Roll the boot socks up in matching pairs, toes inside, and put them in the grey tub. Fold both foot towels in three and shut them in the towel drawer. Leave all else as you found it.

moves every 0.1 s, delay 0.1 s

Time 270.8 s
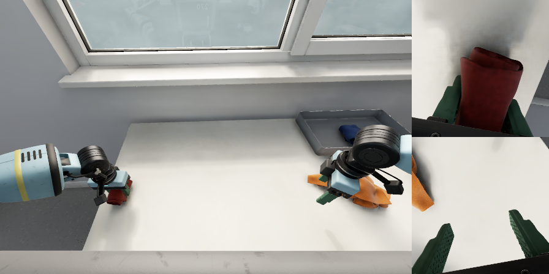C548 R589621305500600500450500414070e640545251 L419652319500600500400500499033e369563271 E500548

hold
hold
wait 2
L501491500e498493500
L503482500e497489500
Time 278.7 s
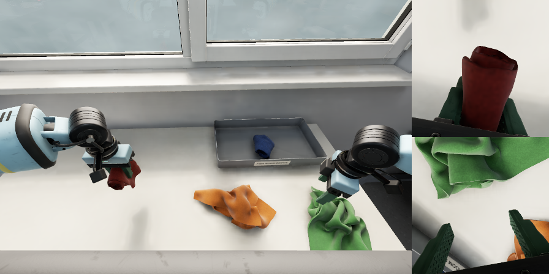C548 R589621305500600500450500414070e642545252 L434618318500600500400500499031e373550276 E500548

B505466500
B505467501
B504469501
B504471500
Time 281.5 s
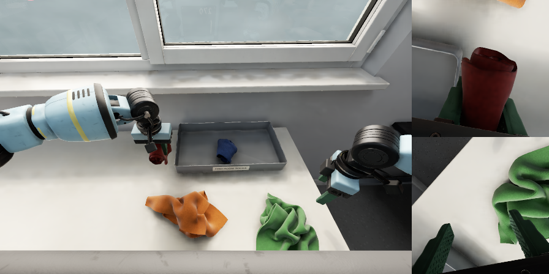C548 R589621305501600500450500414070e640545251 L463618345500600506400500500031e402553300 E500548

L537500534503501500500
L537500534503501500500
L535503532503500500500
L524519521
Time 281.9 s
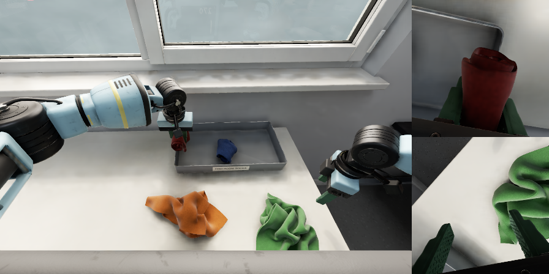C548 R589621305501600500450500414070e640545252 L478618358500600508400500501031e418554305 E500548

L511536509
L503545502
L502543501
L505532501
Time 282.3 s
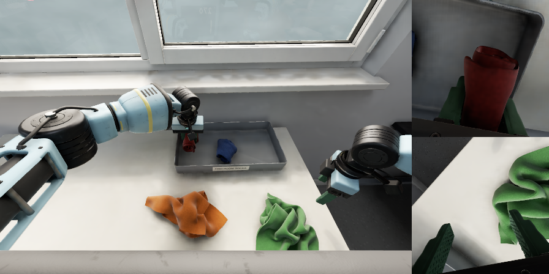C548 R589621305500600500450500414070e640545252 L485631363500600509400500500031e430561306 E500548

L509520500
L509515500
L509515499
L510512500
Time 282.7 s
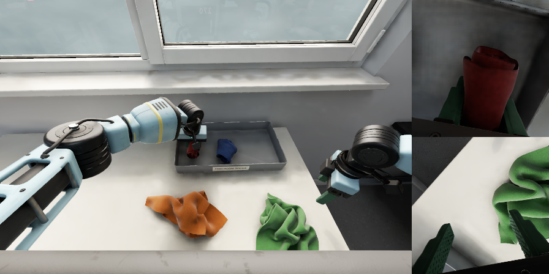C548 R589621305500600500450500414070e640545252 L488643363500600510400500500031e438568304 E500548

L511509500
L512508500
L511508500
L512507500
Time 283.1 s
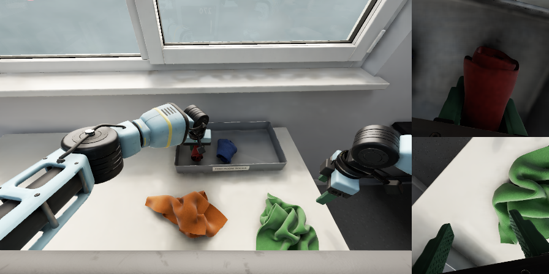C548 R589621305500600500450500414070e640545252 L493647363500600510400500500032e445570303 E500548

L511507500
L508507500
L504506500
hold
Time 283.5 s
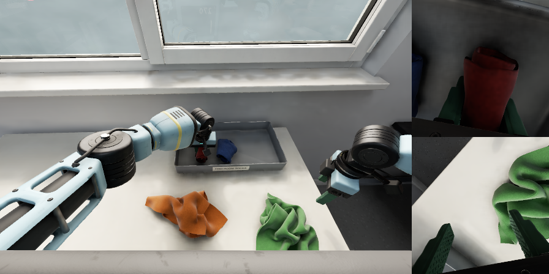C548 R589621305500600500450500414070e640545252 L496650363500600510400500500032e449571302 E500548

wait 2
L500502500
hold
L500502499500501499508
L500500500
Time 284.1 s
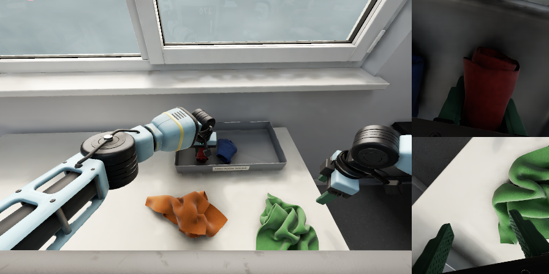C548 R589621305500600500450500414070e640545252 L497650363500599510400500500032e450571302 E500548

L499499500500500500509
hold
hold
hold
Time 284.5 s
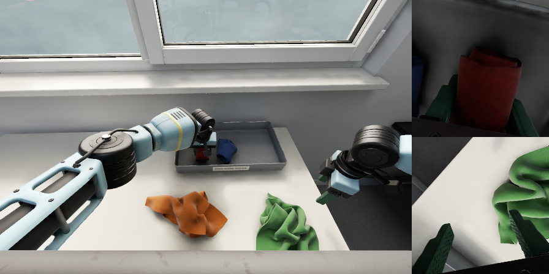C548 R589621305500600500450500414070e640545252 L497650363500599510400500501048e449571302 E500548

L500500500500500500509
hold
hold
L500500500
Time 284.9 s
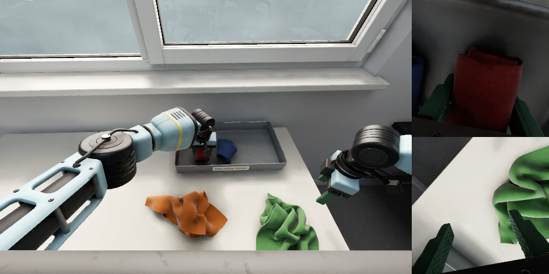C548 R589621305500600500450500414070e640545252 L497650363500599510400500501058e449571302 E500548

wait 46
L500500500500500500509
hold
hold
hold
hold
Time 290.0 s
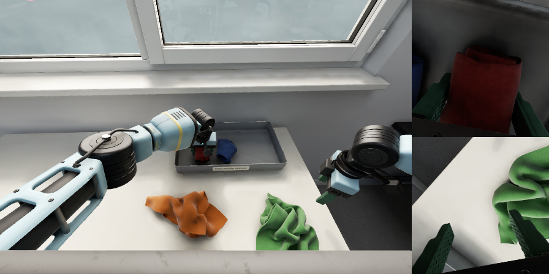C548 R589621305500600500450500414070e640545252 L497650363500599510400500501067e449571302 E500548

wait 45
L499500500500500500508
hold
hold
hold
L500500500500500500509
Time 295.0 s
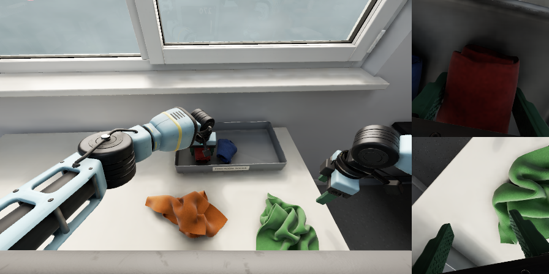C548 R589621305500600500450500414070e640545252 L497650363500599510400500501075e449571302 E500548

hold
hold
hold
L500500500500500500508
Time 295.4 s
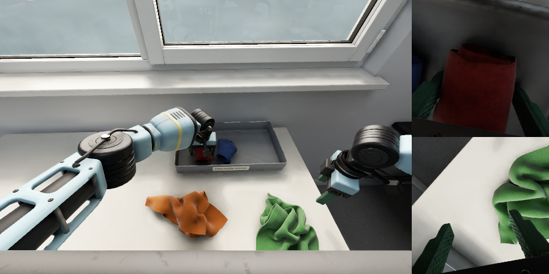C548 R589621305500600500450500414070e640545252 L497650363500599510400500501084e449571302 E500548

hold
hold
hold
L499496500
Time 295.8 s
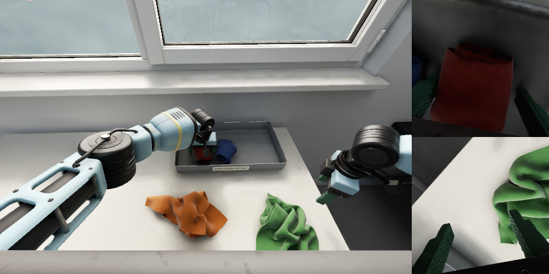C548 R589621305500600500450500414070e640545252 L497650363500599510400500501092e449571302 E500548

L499487500
L499480500
L499478499
L499478499
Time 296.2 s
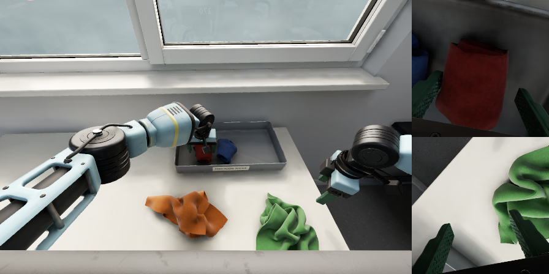C548 R589621305500600500450500414070e640545252 L496644363500599511400500501092e446569303 E500548

L499479499
L498476498500500500495
L496470495
L494464492500500500493
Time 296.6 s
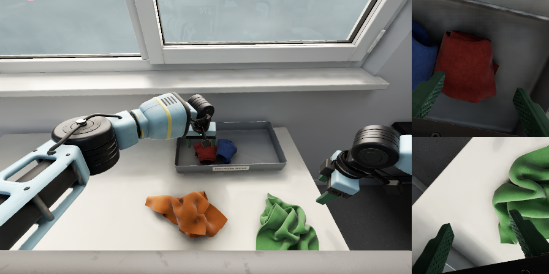C548 R589621305500600500450500414070e640545251 L495631362500599511400500501087e439561306 E500548

L493463491
L495470493
L498485496
hold
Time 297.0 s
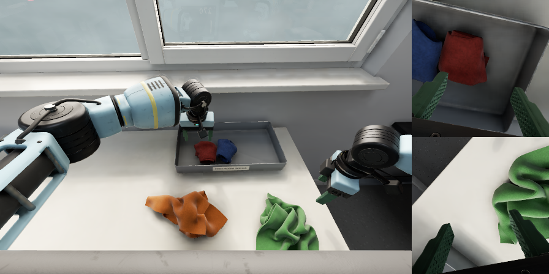C548 R589621305500600500450500414070e640545252 L493619359500599511400500501080e432555307 E500548

L500500500
hold
L497497492499500500494
L492492475498500500500
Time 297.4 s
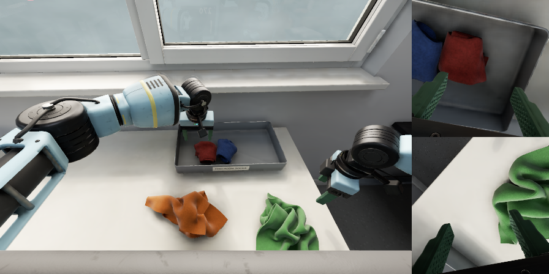C548 R589621305500600500450500414070e640545251 L493619357500599510400500501074e431555307 E500548

L488487463497500500494
L487484458497500500500e467489496
L487484457497500500494
L487485457496501500500
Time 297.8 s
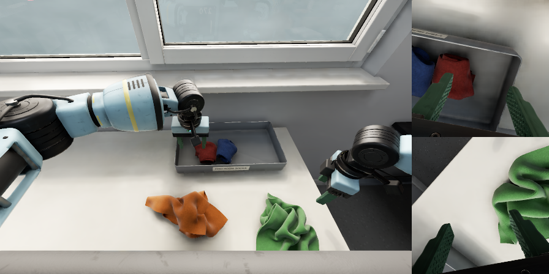C548 R589621305500600500450500414070e640545251 L487613340500600507400500501062e417551305 E500548

L487485458496501500494
L487484458496500500500
L487485457496500500494
L487485458496500500500
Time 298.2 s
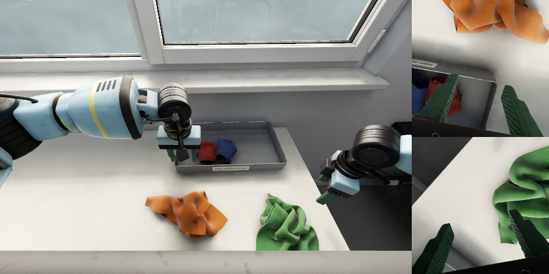C548 R589621305500600500450500414070e640545251 L481606322500600502400500502050e406548302 E500548

L489488466
L494493482
hold
hold
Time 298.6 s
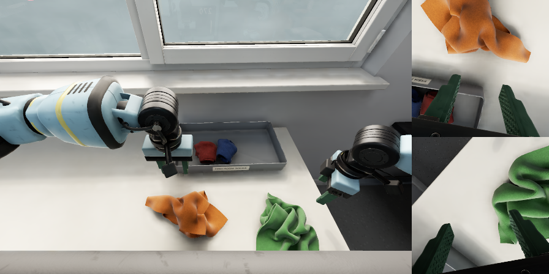C548 R589621305500600500450500414070e640545251 L478603313500600500400500501050e402547300 E500548

hold
hold
hold
B492499500
B477496499
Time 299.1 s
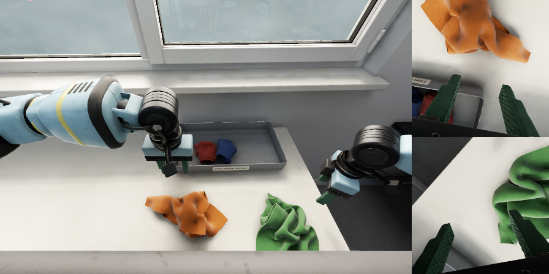C548 R589621305500600500450500414070e641545250 L478603313500600500400500502050e402547299 E500548

B462494498
B453492497
B451492497
B458493497
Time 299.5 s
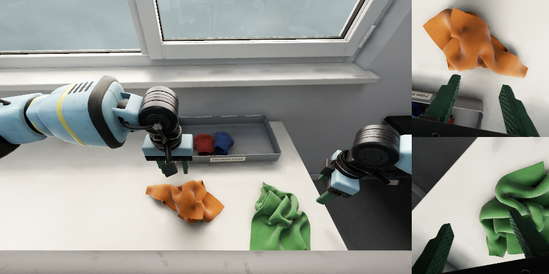C548 R589621305500600500450500414070e640545252 L478603313500600500400500502050e402547300 E500548

B473496498
B489499500
hold
hold
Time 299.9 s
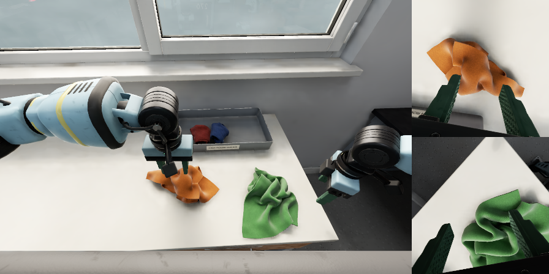C547 R589621306500600501450501414070e640545253 L478602313500600500400500502050e402547302 E500548

hold
hold
hold
hold
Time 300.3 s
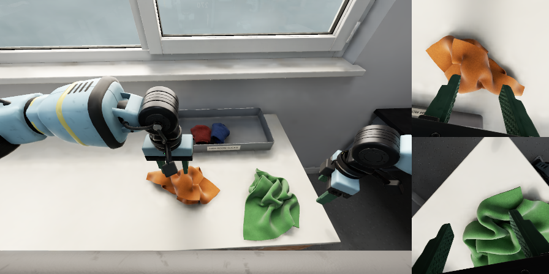C548 R589621305500600500450500414070e640545252 L478603313500600500400500502050e402547301 E500548

hold
hold
hold
hold
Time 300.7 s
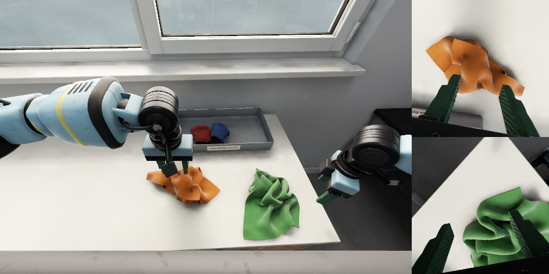C548 R589621305500600500450500414070e640545251 L478603313500600500400500502050e402547300 E500548

B498504500
B494511500
B490518499
B486524499
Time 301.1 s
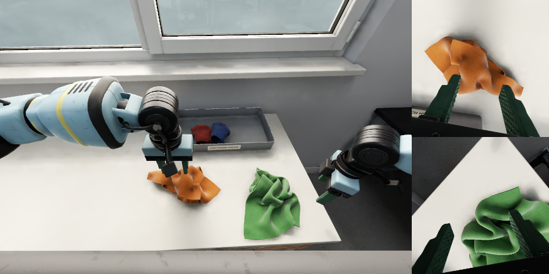C548 R589621305500600500450500414070e639545251 L478603313500600500400500501050e401547300 E500548

B484529499
B482532499
B481533499
B481533499
